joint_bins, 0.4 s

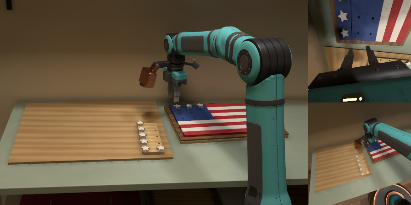R joints -32 11 96 -1 72 -95, 660 366 107, 1 -1 -100, -80 -60 0, 38. Camera -910 201 823, 89 14 -43, 17 -98 5

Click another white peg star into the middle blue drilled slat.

103 125 136 128 124 158 88
